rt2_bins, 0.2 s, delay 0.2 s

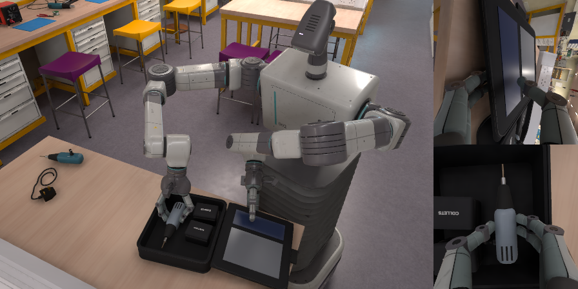R 623 -128 864, 30 16 -94, 48 -88 0, 32, tips 0 -25 145, 12 24 147, -12 24 146. L 447 49 853, 64 51 -58, 49 30 82, 39, tips 0 28 146, 12 -27 147, -12 -27 147. Camera 1038 435 1709, -57 -53 -63, -68 73 1

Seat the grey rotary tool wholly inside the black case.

0 128 128 128 128 128 128 176 128 120 129 128 135 129 128 134 129 128 128 128 128 128 128 173 128 128 128 128 128 128 128 128 128
